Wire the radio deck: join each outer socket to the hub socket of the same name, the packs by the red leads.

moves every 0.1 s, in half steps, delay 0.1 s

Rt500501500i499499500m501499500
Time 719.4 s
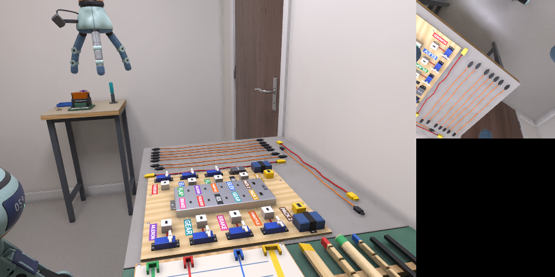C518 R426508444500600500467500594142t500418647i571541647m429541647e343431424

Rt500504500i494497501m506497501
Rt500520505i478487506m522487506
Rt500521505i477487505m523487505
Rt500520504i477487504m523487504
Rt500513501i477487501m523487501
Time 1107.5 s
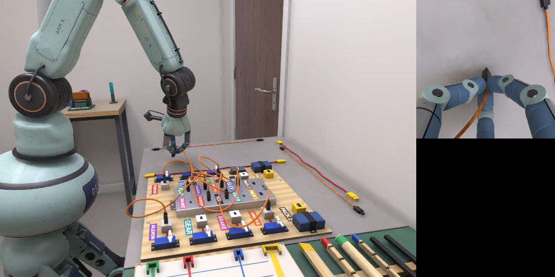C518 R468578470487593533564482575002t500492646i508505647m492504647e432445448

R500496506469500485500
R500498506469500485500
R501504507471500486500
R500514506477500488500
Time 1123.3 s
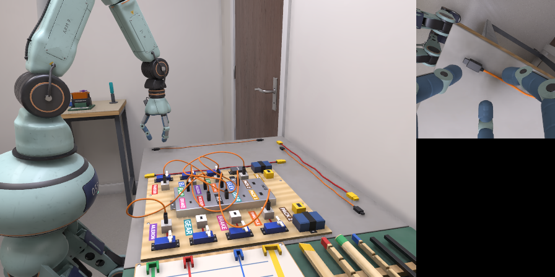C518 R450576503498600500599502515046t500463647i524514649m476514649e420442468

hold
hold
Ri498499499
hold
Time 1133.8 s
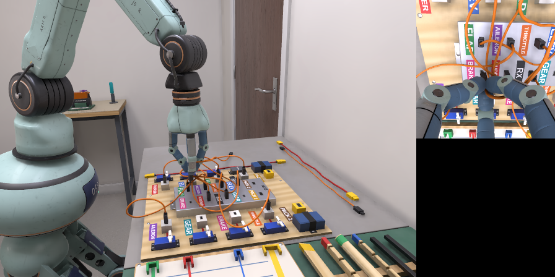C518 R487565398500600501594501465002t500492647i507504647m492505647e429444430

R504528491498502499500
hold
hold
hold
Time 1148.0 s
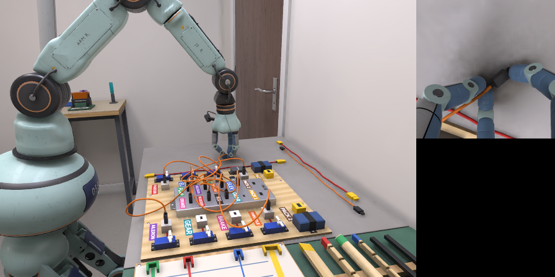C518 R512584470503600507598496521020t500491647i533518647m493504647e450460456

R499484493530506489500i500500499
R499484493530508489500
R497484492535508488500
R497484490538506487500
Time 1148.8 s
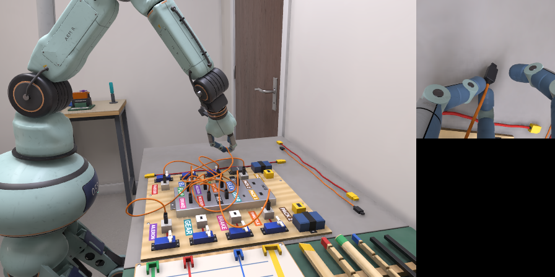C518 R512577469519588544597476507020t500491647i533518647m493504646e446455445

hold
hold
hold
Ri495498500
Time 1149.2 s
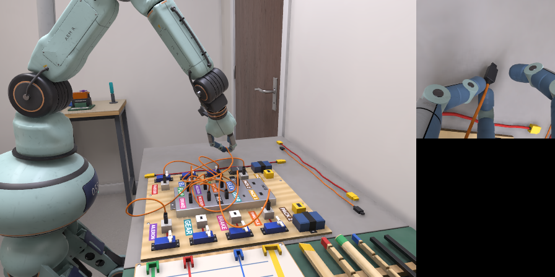C518 R512577469519588544597476507020t500491647i533518647m493504646e446455445

Ri491495503
Ri491495503
Ri491495502
Ri488493500
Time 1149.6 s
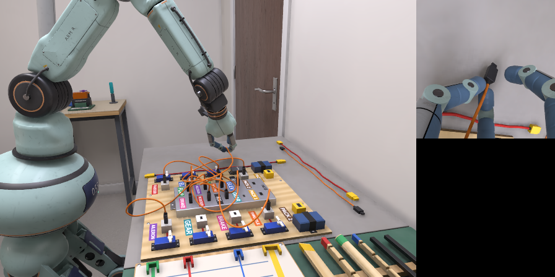C518 R512577469519588544597476507016t500491647i527515649m493504646e446455445

Ri487493498
Ri486492497
Ri490494497
hold
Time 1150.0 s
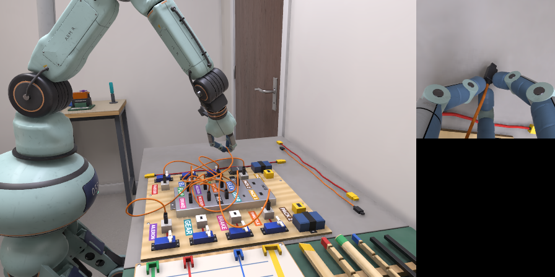C518 R512577469518588544597476507006t500491647i514508648m493504646e446455445

hold
hold
R501498503483500504500
R501496507467502506500
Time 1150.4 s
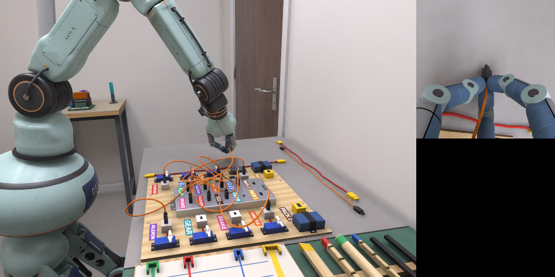C518 R512577469519588544597476507002t500491647i509505647m493504646e446455445

R504496510463502507500
R505496509465502506500
R504498506465502506500
R502498505467502506500
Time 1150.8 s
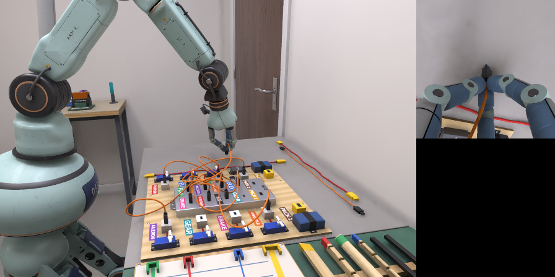C518 R512577470514597521598483511002t500491647i509505647m493504646e444454451

R504500506469502507500
R502500505469502507500
R502500505470500505500
R502502505473500504500
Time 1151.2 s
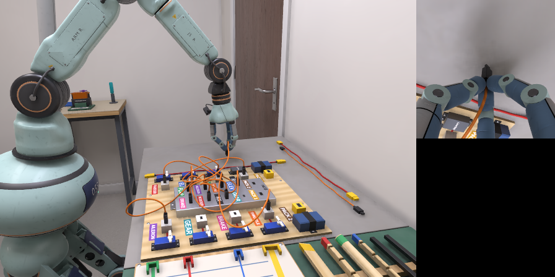C518 R513577470510599497599491513002t500491647i509505647m493504646e445455458

R501512503481502503500
R500520500492502503500
R501516498503500503500
R501510498511500504500
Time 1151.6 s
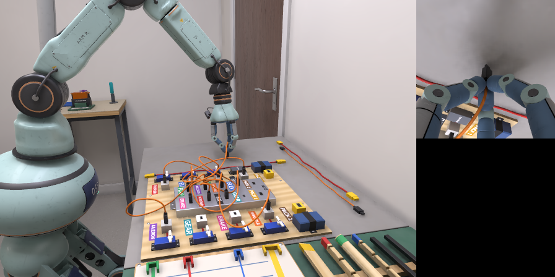C518 R513579470507598483599495513002t500491647i509505647m493504646e448459462

R501506498513500505500t500501499i497499499
R501508498513500505500t500502499i495498499
R501508498509500504500i494497499
Rt500503499i493497498
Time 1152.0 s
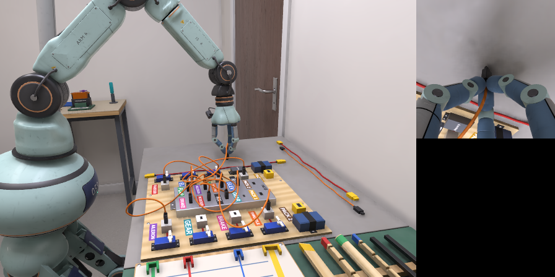C518 R513580470504600491599497513001t500491647i508505647m493504646e449459460

R500502500i492497498
R499496502t500504499i492498497
R500486500t500501500i499500499
R500478500i499501498
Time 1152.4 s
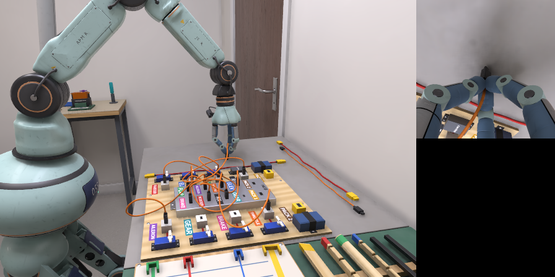C518 R513579470503600493599498513001t500491647i507503648m493504646e449459459

R500484500
R500494500t500501499i499499499
hold
hold
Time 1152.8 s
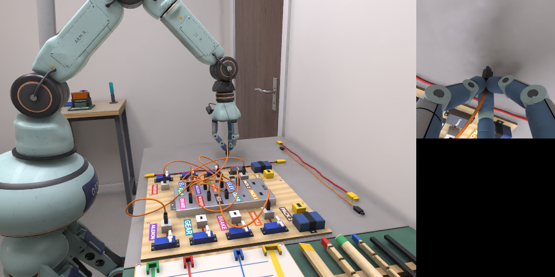C518 R513576470503600493599498513002t500492647i508505647m493505646e447458459

hold
hold
R499472491500504500500
R498442478500508500500
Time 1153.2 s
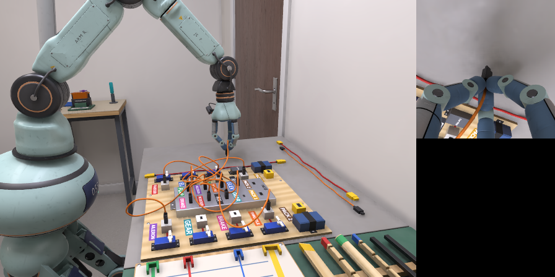C518 R513576470503600493599498513002t500491647i508505647m493505646e447458459

R497424460503514499500
R495422442503520499500
R495434422502526501500
R495454412502530501500
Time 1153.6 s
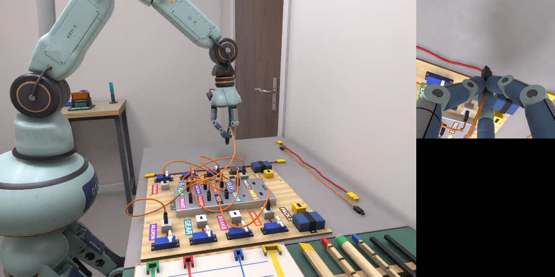C518 R512561462503600494600497502002t500491647i508505647m493504646e440450454

R495472401503534499500
R491488395503536499500
R489498392502536501500
R491502393502536501500
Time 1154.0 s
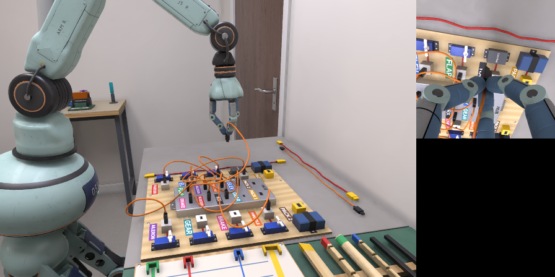C518 R511554441502600496597497478002t500491647i508505647m493505646e436447446

R493502394502536501500
R492500396502536501500
R491500395500536500500
R491502395500536500500
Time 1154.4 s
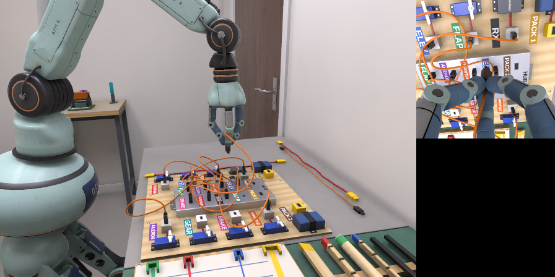C518 R509555418501600498588498452002t500491647i508505647m493505646e437448437

R492510397502536501500
R492522397502536501500
R492542408500532500500
R492560419500528500500
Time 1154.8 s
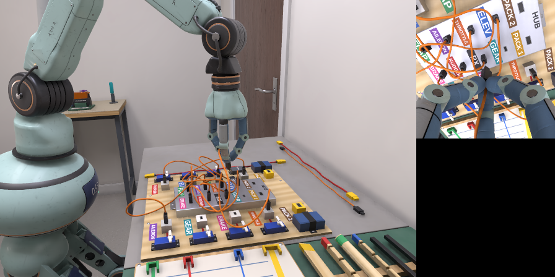C518 R508557396500600500572500430002t500491647i508505647m493505646e439452427

R496564447500518500500
R497556469500510500500
R499534487
hold
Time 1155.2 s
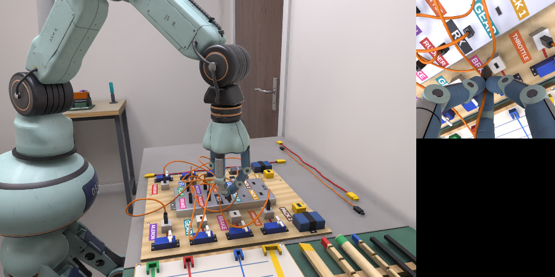C518 R507570383500600501560501420002t500491647i508505647m493505646e445459419

hold
hold
hold
hold
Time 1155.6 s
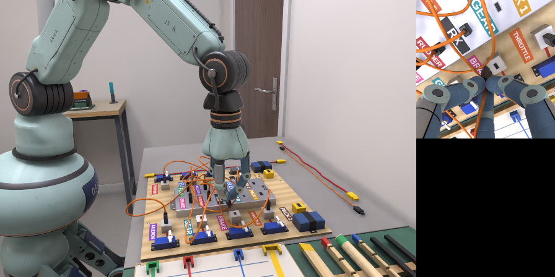C518 R507571382500600500560500420002t500491647i508505647m493505646e445460418

R500500500500520500500
R499500497500540500500
R499500497500546500500
R498500499500540500500i498499499
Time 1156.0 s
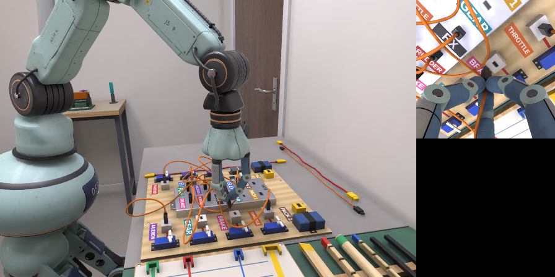C518 R506571382500600500544500410002t500491647i508505647m493505646e445460418

R500500500500524500500i497498499
Ri496498499
Ri495497498
Ri497498499
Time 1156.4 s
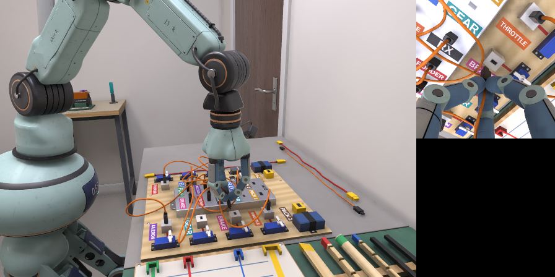C518 R506571382500600500530500405001t500491647i507504647m493504646e445460418

Ri499500499
hold
R512504498
R521508496
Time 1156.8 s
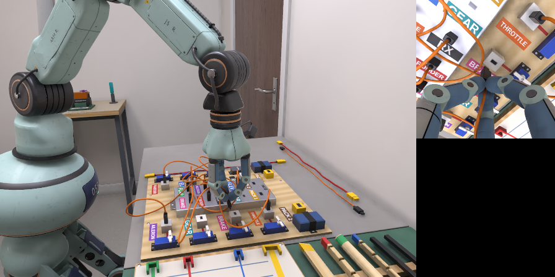C518 R507571382500600500530500405002t500491647i508505647m493504646e445460418

R516510493
R504510495i499499500
R497508497
R496508499
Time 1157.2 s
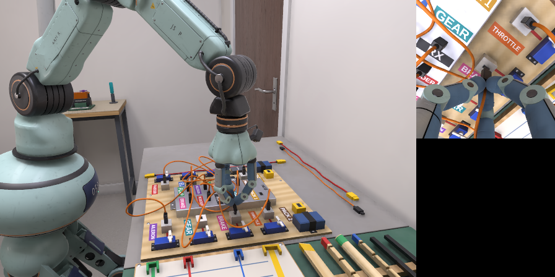C518 R509573381500600500530500405002t500491647i508505647m493505646e448462417

R497508497
R497508497i499499499
R498508499t500502499
Rt500503499i498498498
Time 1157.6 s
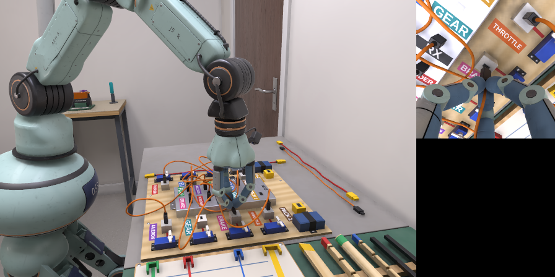C518 R508574380500600500530500405001t500491647i508505647m493505646e448463417

Rt500503499m500499500
Rt500504499i497497498
R502504501i496496498
R507502505500502500500i495494498
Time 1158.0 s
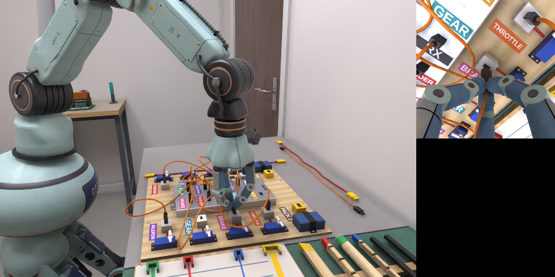C518 R508574380500600500530500405001t500492647i508505647m493505647e448463417

R513502512500504500500
R513502512500504500500
R510506508500506500500t500499499i499498499
R504506506500520500500
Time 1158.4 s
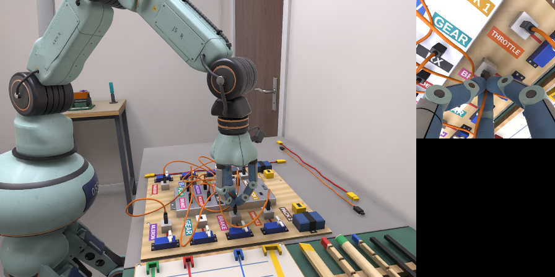C518 R510574382500600500528500404001t500492647i508505647m492504647e448463417

R500506504500530500500i499499500
R499508502500506500500t500501499i499500500m502499500
R497508501500474500500t500502499
R498510499499458502500t500502500m503499499
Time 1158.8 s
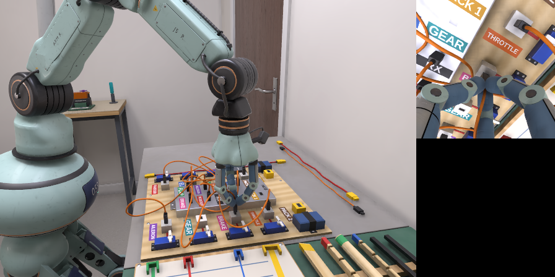C518 R511574382501600500521500402001t500491646i507504647m492504647e449463418

R500512500499458502500t500503500i499500500m503499499
R502514501502488501500m504499498
R501518503502518501500t500503500i498500500
R499524502500522500500i498498500m505499498
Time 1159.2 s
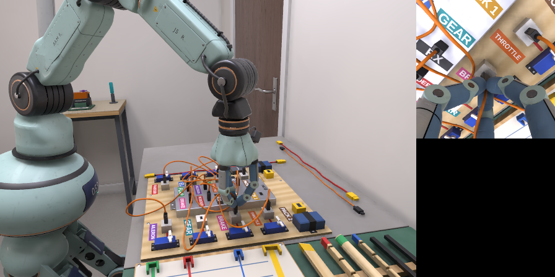C518 R511575382500600500537500407001t500492647i507505647m492504647e449463417

R499528504500514500500
R499524502t500499500i500498500m501499500
R500526500501502503500i500496499m501498499
R500522500t500498499i499495498m501497499
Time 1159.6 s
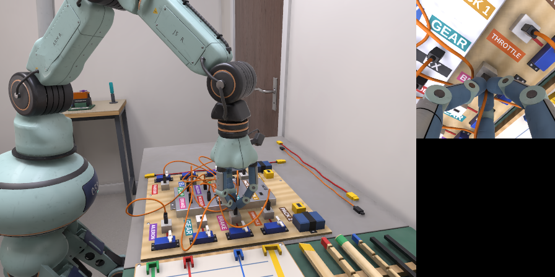C518 R511576382501600499528499404001t500492647i507505647m493505647e449464417

R499516502t500498500i499495499
R499506502i499494500m502498500
R499494502t500500501i498495500
R499484502
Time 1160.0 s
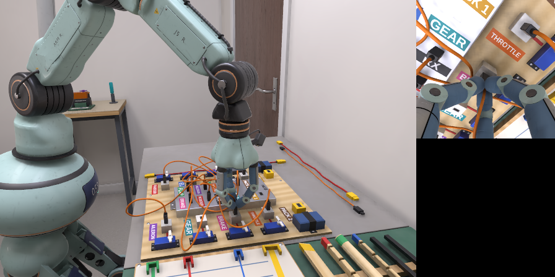C518 R511576382500600500528500404001t500490646i507503647m492503647e449464417

R499478502t500503500i499501500m501502500
R500476500i499502499
R500478500m501500499
hold
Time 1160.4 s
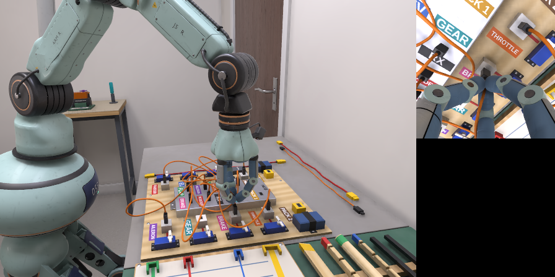C518 R511571382500600500528500404002t500491647i507504647m492505648e448462418

R500496500
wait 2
R500498500t500501499
Rt500487498i509505499m490505499
Rt500485499
